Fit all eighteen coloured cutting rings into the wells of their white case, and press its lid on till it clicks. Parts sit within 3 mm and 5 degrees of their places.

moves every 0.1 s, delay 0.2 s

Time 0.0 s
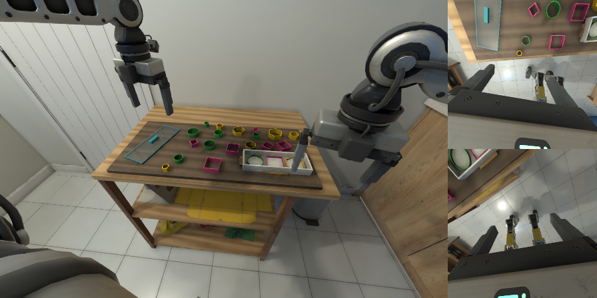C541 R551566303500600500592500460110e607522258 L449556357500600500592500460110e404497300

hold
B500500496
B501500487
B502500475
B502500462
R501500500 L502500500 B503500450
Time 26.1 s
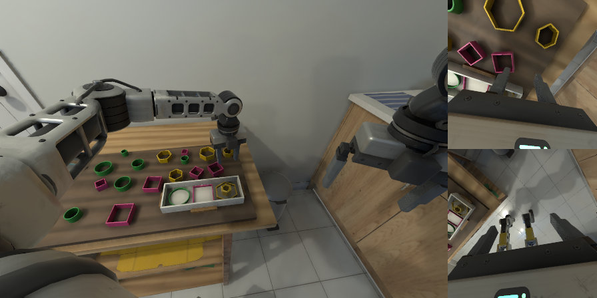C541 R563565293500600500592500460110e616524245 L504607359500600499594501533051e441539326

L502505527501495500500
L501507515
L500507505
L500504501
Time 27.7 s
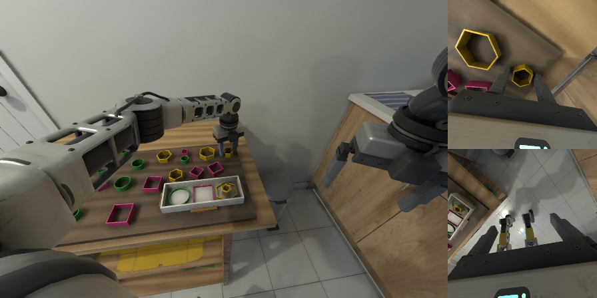C541 R563566293500600500592500460110e616524245 L505616377500600500590500543051e456546326

hold
hold
L500498500500500500495e500495501
L500486500
L500474498
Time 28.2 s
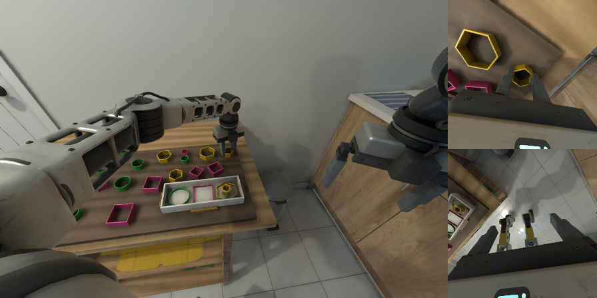C541 R563566293500600500592500460110e616524245 L505616377500600500590500543037e456546326

L499470484500503500500
L498473468499507500500
L497483455499509500500
L497493449499510500500e468491498
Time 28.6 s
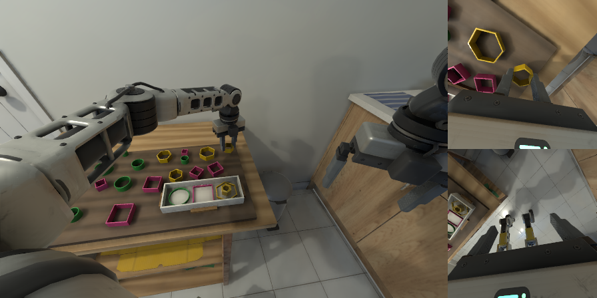C541 R563566293500600500592500460110e616524245 L505607374500600500591500541037e452540327

L497499445499510500500
L498500445499510500500
L498501446500510500500
L498501449500509500500
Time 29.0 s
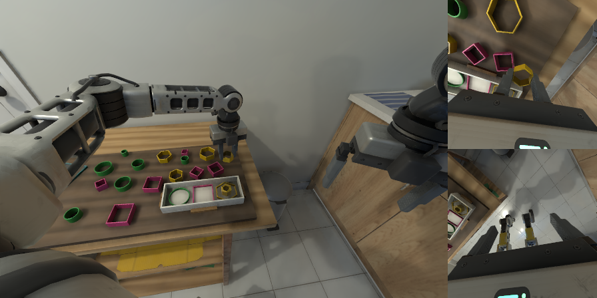C541 R563566293500600500592500460110e616524245 L503603354500600500596500528037e438536326

L498501458499507500500
L498501470499505500500
L499503484
L500505495
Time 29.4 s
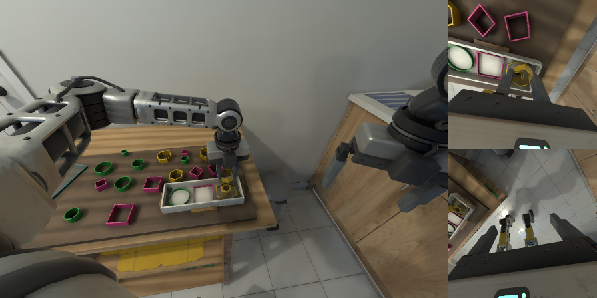C541 R563566293500600500592500460110e616524245 L502603333500600501599500516037e431537325

L500505500
L500504500
hold
hold
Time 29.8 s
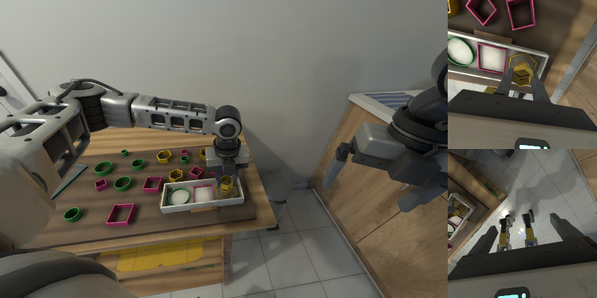C541 R563566293500600500592500460110e616524245 L502605329500600500599500513037e431538325

hold
L500505500
L500509500
L500511500
L500510500e502502500
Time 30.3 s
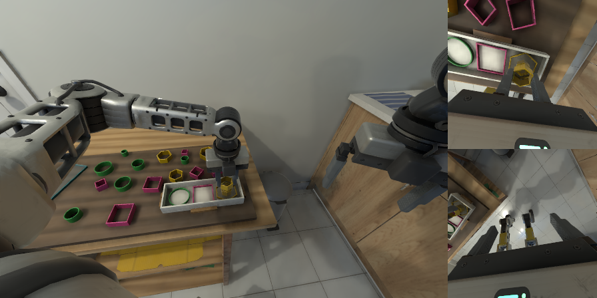C541 R563566293500600500592500460110e616524245 L502606329500600500599500514037e431539325

L500510500e504500501
L501511500500501500500e501504500
L500511500e503505500
L500509500
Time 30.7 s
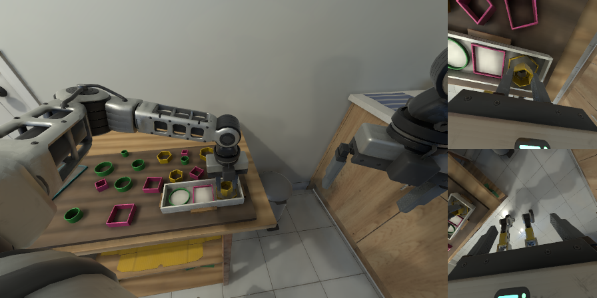C541 R563566293500600500592500460110e616524245 L502610329500600500599500514037e432540325

L500507500
L500504500500500500510
L500502500500500500508
hold
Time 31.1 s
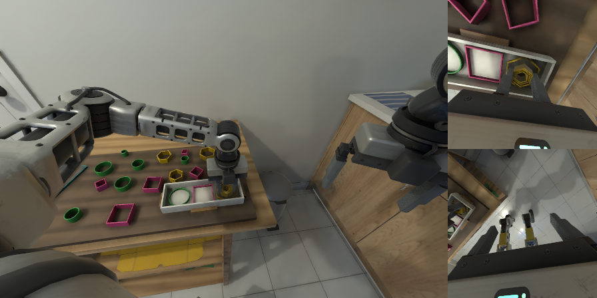C541 R563566293500600500592500460110e616524245 L502614329500600500599500513037e432541325

hold
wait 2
L500488500
L497477501
L482478507
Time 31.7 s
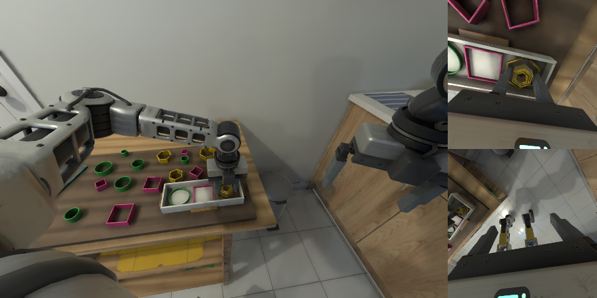C541 R563566293500600500592500460110e616524245 L502615329500600500599500513045e432542325

L465488513500501500514
L454496517
L452499518500501500500
L451500518500501500500
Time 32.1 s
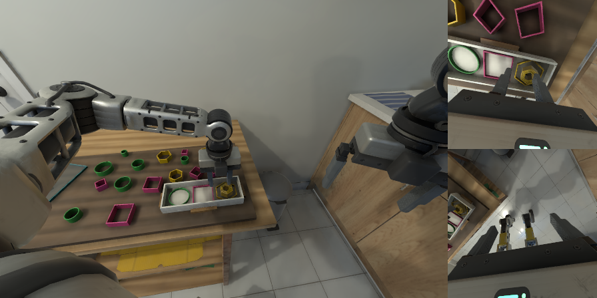C541 R563566293500600500592500460110e616524245 L495607332500600500599500512053e424538323

L451500518e467495480
L452501517500501501500e470493480
L456502516500502500500
L465503513
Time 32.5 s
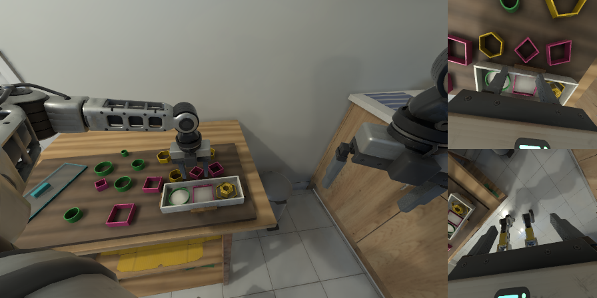C541 R563566293500600500592500460110e616524245 L474607339500600500599500511059e408536314

L474504510
L486505505500500501500
L495507502
hold
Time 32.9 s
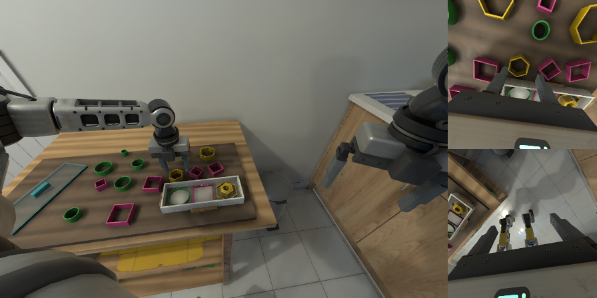C541 R563565293500600500592500460110e616524245 L459608345501600500600499509059e399535307

L501502500
hold
hold
L501505500
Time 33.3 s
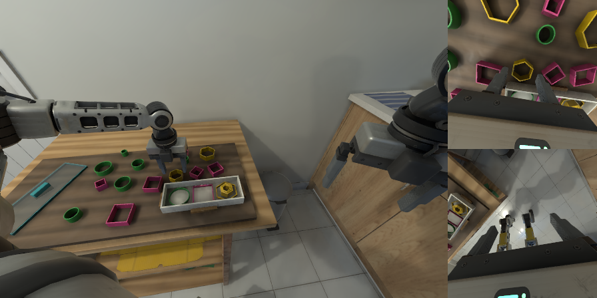C541 R563566293500600500592500460110e616524245 L457610346500600500600500509059e399536307

L501511500
L500515500
L499515500
L500509500
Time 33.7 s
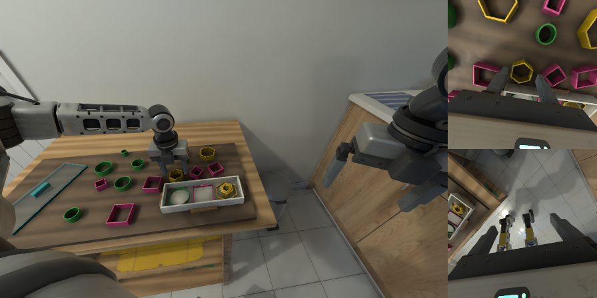C541 R563566293500600500592500460110e616524245 L458613346500600500600500509059e400536308

hold
L500500500
L500500500500500500481
hold
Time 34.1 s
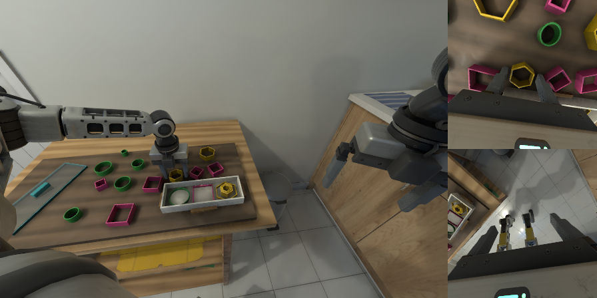C541 R563566293500600500592500460110e616524245 L458616346500600500600500509059e400538308

hold
hold
L500498500500500500495
L500487500
L502474499
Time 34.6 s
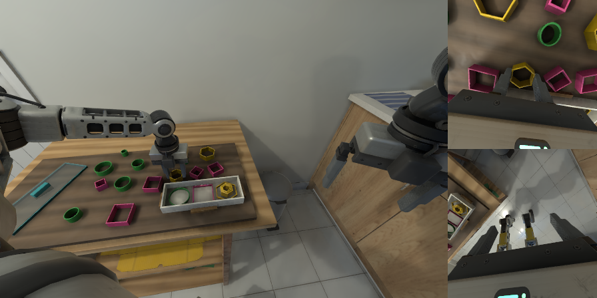C541 R563566293500600500592500460110e616524245 L458616346500600500600500509044e400538308

L515470494
L530473489500499500500
L542483485e521494518
L548493483500499500500
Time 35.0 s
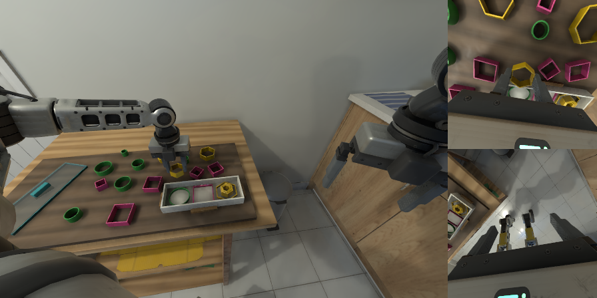C541 R563565293500600500592500460110e616524245 L462606344500600500600500509044e400536308

L551499482
L551501481499498500500
L549501482
L547500483500499499500e540500517
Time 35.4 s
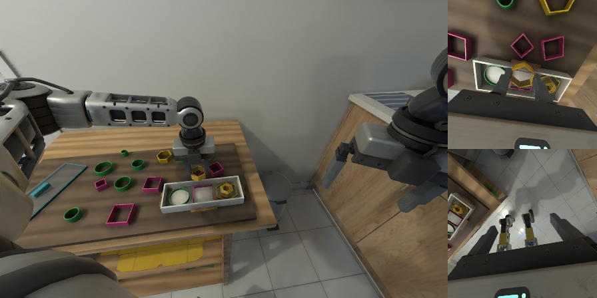C541 R563566293500600500592500460110e616524245 L482603337500600500599500511044e412535317

L538500486e533500512
L527500490500499500500
L514503495500499500500
L505505499
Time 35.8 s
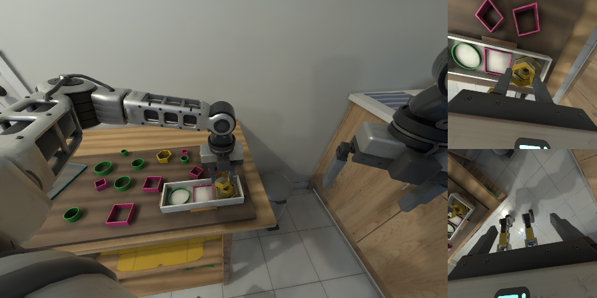C541 R563566293500600500592500460110e616524245 L500603330500600500599500513044e428536324

L500504501
L500503500
L500502500
hold
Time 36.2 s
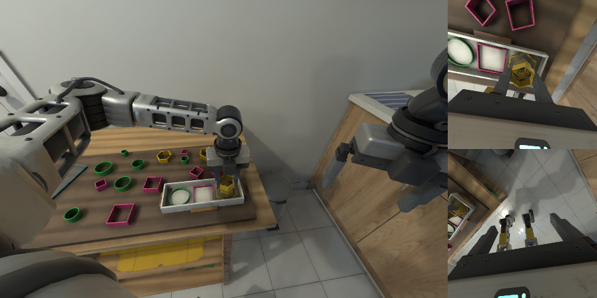C541 R563566293500600500592500460110e616524245 L502605329500600500599500513044e432537325

hold
L499504499
L499509499
L499511500
L500510500
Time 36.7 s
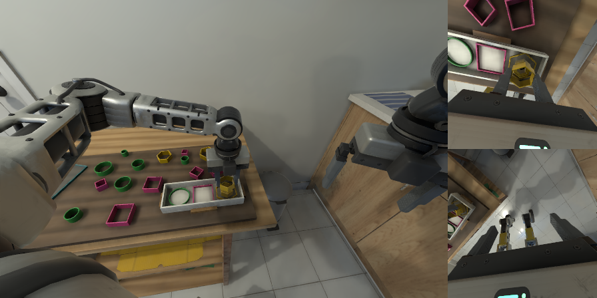C541 R563566293500600500592500460110e616524245 L502606329500600500599500513044e432538325

L500510500
L500511500
L500511500
L500509500
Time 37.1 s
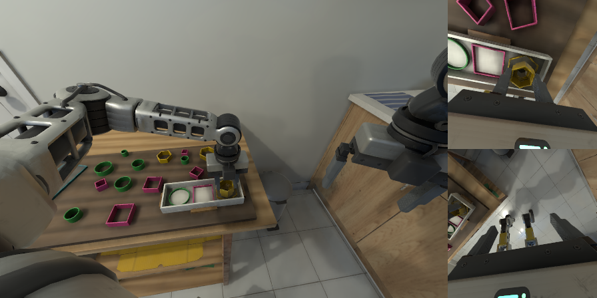C541 R563566293500600500592500460110e616524245 L502610329500600500599500513044e432540325

L500507500
L500504500500500500510
L500502500500500500508
hold
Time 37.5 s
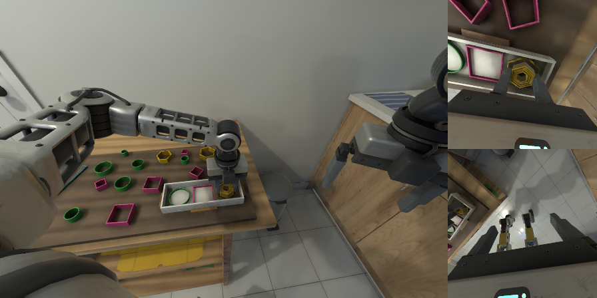C541 R563566293500600500592500460110e616524245 L502614329500600500599500513044e432542324

hold
hold
hold
L500487500
L497476502500499500500
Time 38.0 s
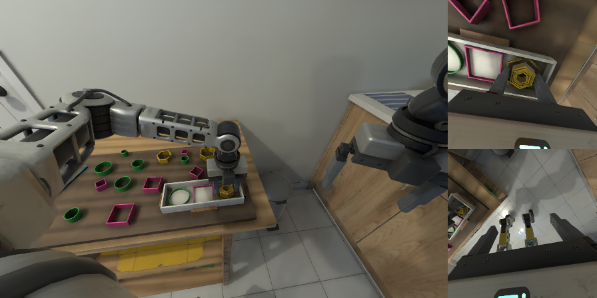C541 R563566293500600500592500460110e616524245 L502615329500600500599500513052e432542324

L483479512500496500500e483486497
L467490522500493500514
L457497529500490500500
L454499530500489500500
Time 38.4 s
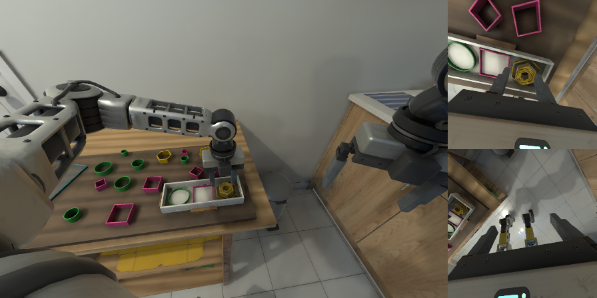C541 R563565293500600500592500460110e616523245 L497607332500600500599500517052e429538324

L454500530500489500500
L454500531500489500500
L454501531500489500500e478495487
L454501531500489500500
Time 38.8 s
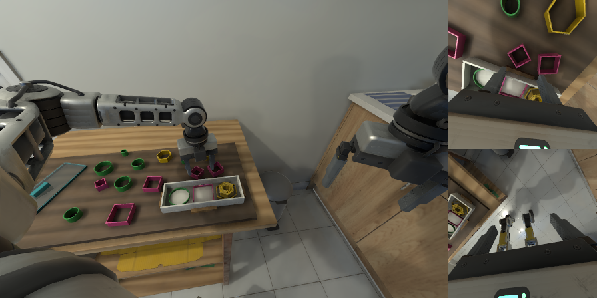C541 R563565293500600500592500460110e616523245 L478606345500600500595500532066e414537318

L455500531500489500500
L454500530500489501500
L455500530500489501500
L458502529501489500500
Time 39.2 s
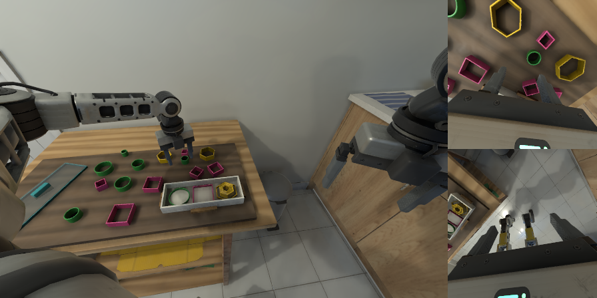C541 R563566293500600500592500460110e616524245 L459607358501600499588500548066e406536313

L466503523501492500500
L475504517500495500500
L487505509500497500500
L496507503
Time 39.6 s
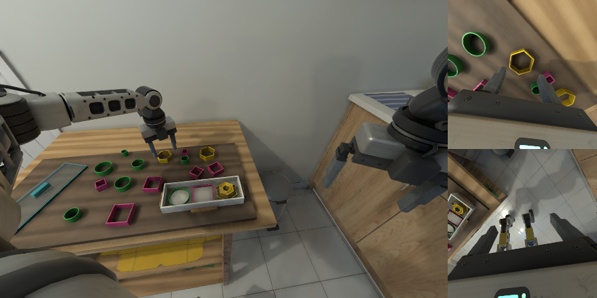C541 R563566293500600500592500460110e616524245 L442608369500600500581500559066e403537311

L500505500
hold
hold
hold
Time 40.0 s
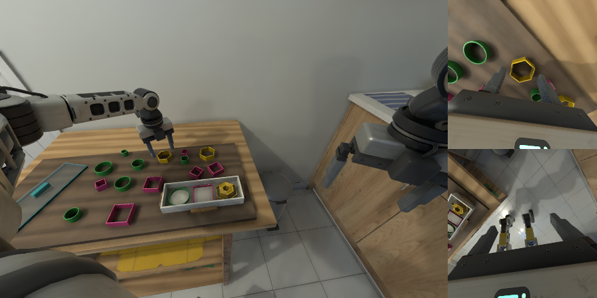C541 R563566293500600500592500460110e616524245 L440610371501600500580500561066e404538311

hold
L500505500
L500511500500500501500
L500515500e504501503
L501514500
L501508500
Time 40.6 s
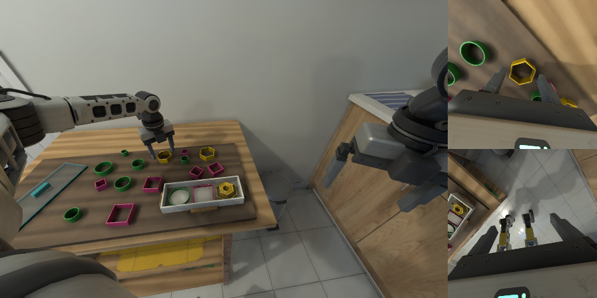C541 R563566293500600500592500460110e616524245 L440613371500600500580500561066e404538311

L500504499
hold
L500500500500500500481
hold
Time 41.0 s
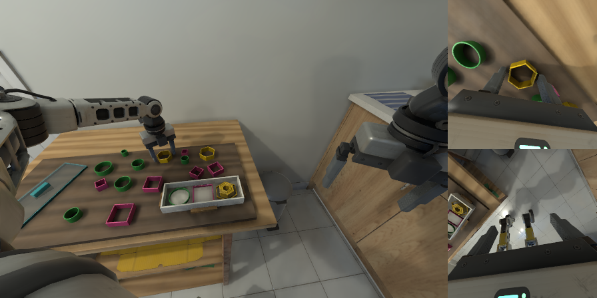C541 R563565293500600500592500460110e616524245 L440616371500600500580501560066e405539312

hold
hold
L500497500500500500495
L500486500
L502474499500501500500
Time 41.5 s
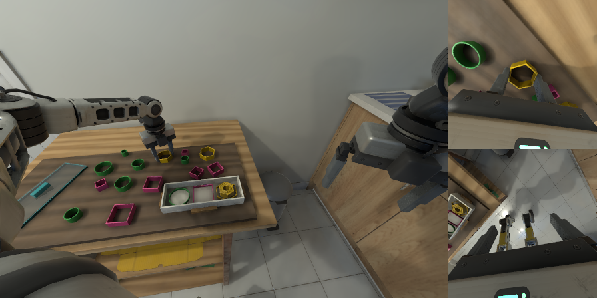C541 R563565293500600500592500460110e616524245 L440616371500600500580501560050e405539312

L514470491500504500500
L528473482500508500500
L539484474500510500500
L544494470499511500500
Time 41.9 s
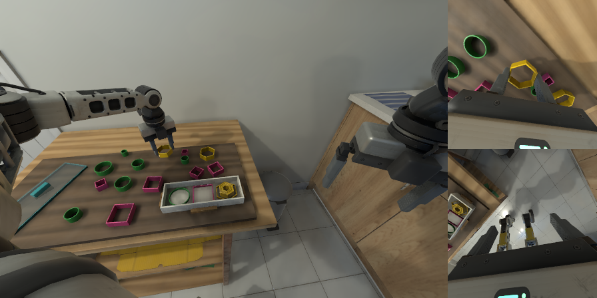C541 R563565293500600500592500460110e616524245 L444606368500600500582500557050e404536311

L547499468499511500500e510497508
L548500468500511500500
L548500468500511499500
L547501468499511499500
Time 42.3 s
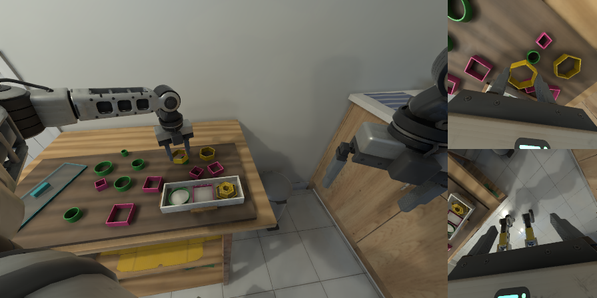C541 R563566293500600500592500460110e616524245 L463603355499600500590501543050e406535313

L547501469499511500500
L547500469500511500500e531502516
L546500469500511500500e532500515
L544500471500510499500e532501513
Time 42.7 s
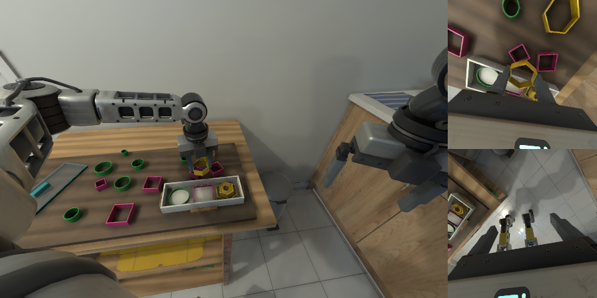C541 R563565293500600500592500460110e616524245 L483603342499600500596501528050e415536318

L536500476500508499500e528502510
L526500483500506500500e522501507
L514502491
L505504497
